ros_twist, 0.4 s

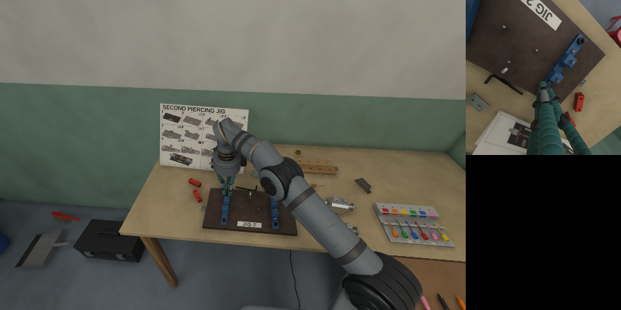R 556 247 46, -1 0 -100, -98 22 1, 12. Base. Camera 24 177 714, 75 7 -66, 9 -100 0

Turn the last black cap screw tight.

twist: {linear: {x: 0.000, y: 0.000, z: -0.001}, angular: {x: 0.00, y: 0.00, z: -0.54}}
gripper: {position: 0.027}
cmd_vel: {linear: {x: 0.000, y: 0.000}, angular: {z: 0.000}}
